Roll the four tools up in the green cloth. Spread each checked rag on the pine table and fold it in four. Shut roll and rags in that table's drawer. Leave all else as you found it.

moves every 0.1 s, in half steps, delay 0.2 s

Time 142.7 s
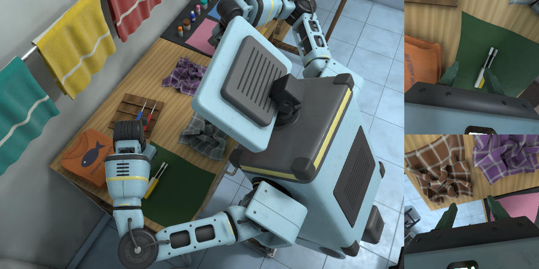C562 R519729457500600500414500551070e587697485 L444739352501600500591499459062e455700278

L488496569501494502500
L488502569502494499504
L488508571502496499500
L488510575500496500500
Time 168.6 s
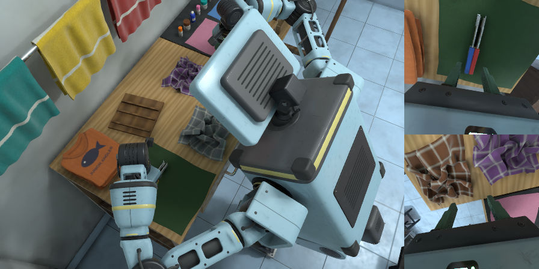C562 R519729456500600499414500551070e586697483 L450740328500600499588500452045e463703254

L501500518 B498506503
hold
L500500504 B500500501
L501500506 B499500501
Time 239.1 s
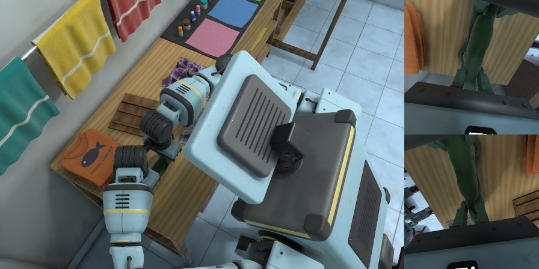C562 R465733347500600500413500550019e516692403 L450734323500600500587500450025e459692248

hold
hold
hold
hold
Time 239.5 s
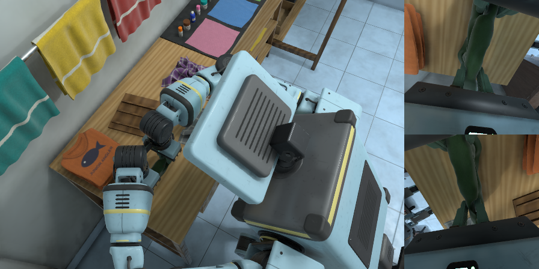C562 R465733347500600500413500550019e516692403 L450734323500600500587500450025e459692248

hold
hold
hold
hold
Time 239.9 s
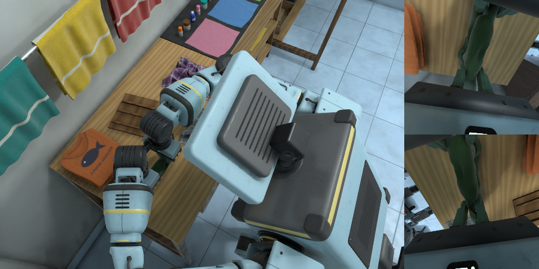C562 R465733347500600500413500550019e516692403 L450734323500600500587500450025e459692248

hold
hold
hold
hold
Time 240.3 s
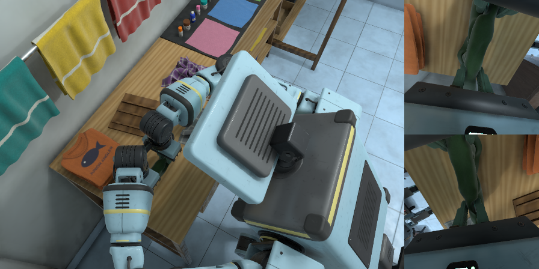C562 R465733347500600500413500550019e516692403 L450734323500600500587500450025e459692248

hold
hold
hold
hold
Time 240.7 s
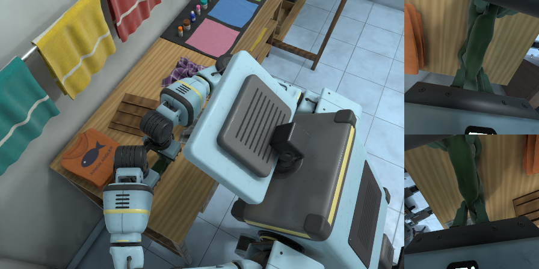C562 R465733347500600500413500550019e516692403 L450734323500600500587500450025e459692248

hold
hold
hold
hold
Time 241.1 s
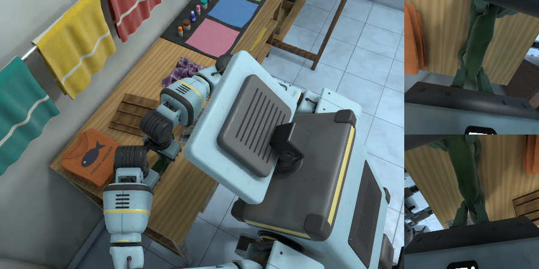C562 R465733347500600500413500550019e516692403 L450734323500600500587500450025e459692248

hold
hold
hold
hold
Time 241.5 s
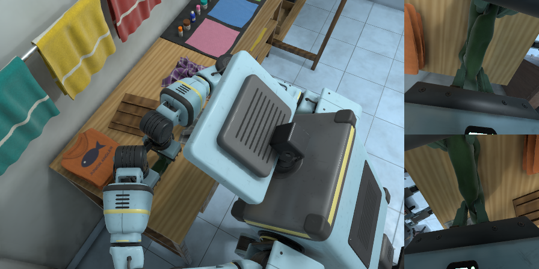C562 R465733347500600500413500550019e516692403 L450734323500600500587500450025e459692248

hold
hold
hold
hold
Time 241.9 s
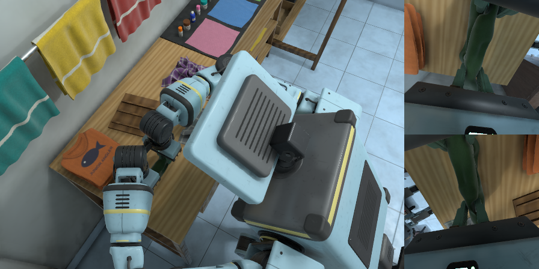C562 R465733347500600500413500550019e516692403 L450734323500600500587500450025e459692248

hold
hold
hold
hold
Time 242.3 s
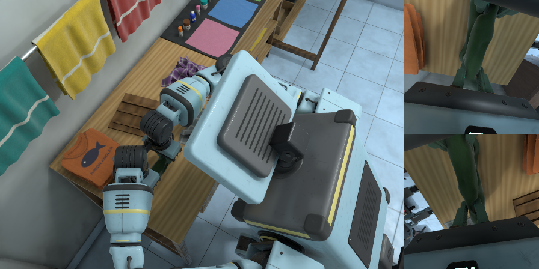C562 R465733347500600500413500550019e516692403 L450734323500600500587500450025e459692248

R500500500500500500525
hold
hold
hold
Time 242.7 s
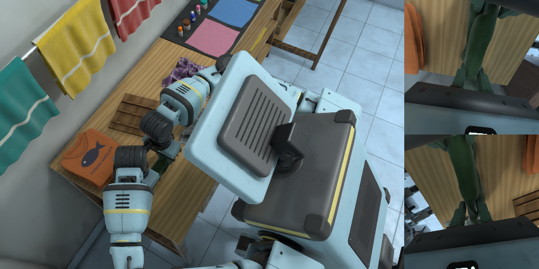C562 R465733347500600500413500550044e516692403 L450734323500600500587500450025e459692248

hold
hold
hold
hold
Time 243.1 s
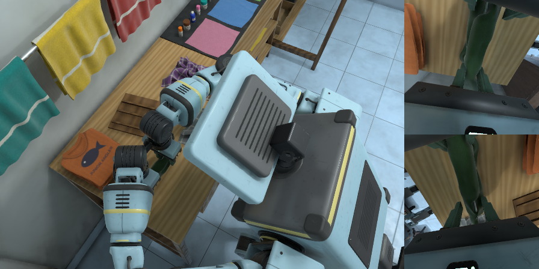C562 R465733347500600500413500550044e516692403 L450734323500600500587500450025e459692248

hold
hold
hold
hold
hold
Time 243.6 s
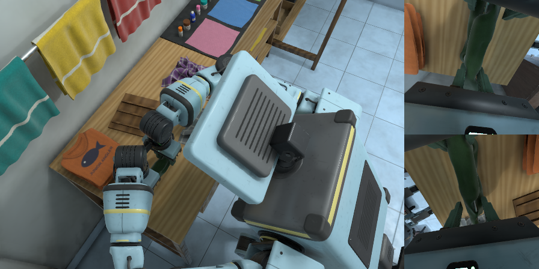C562 R465733347500600500413500550044e516692403 L450734323500600500587500450025e459692248

hold
hold
hold
hold
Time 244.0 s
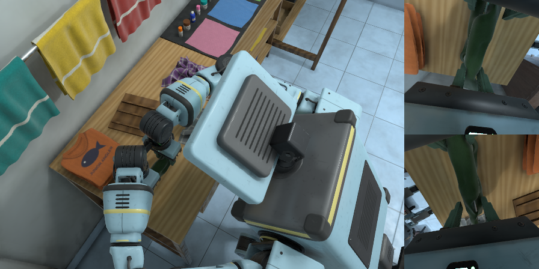C562 R465733347500600500413500550044e516692403 L450734323500600500587500450025e459692248

hold
hold
hold
hold
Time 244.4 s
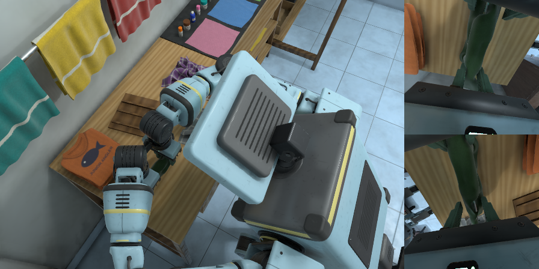C562 R465733347500600500413500550044e516692403 L450734323500600500587500450025e459692248

hold
hold
hold
hold
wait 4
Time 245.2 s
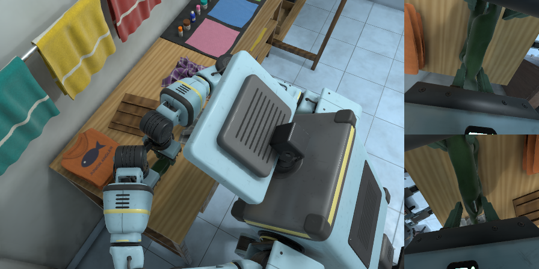C562 R465733347500600500413500550044e516692403 L450734323500600500587500450025e459692248

hold
hold
hold
hold
hold
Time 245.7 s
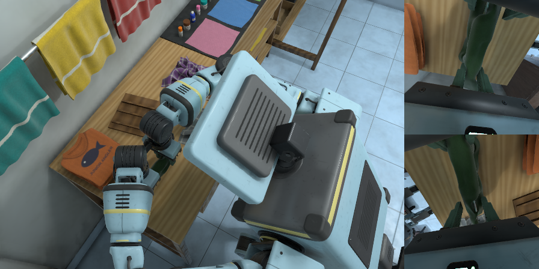C562 R465733347500600500413500550044e516692403 L450734323500600500587500450025e459692248

hold
hold
hold
hold
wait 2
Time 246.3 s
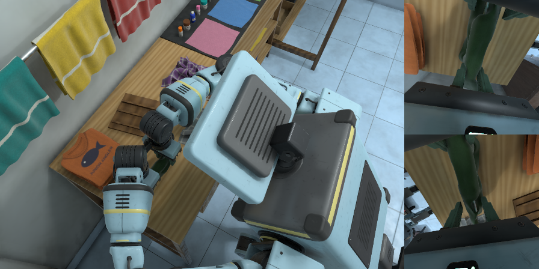C562 R465733347500600500413500550044e516692403 L450734323500600500587500450025e459692248

hold
hold
hold
hold
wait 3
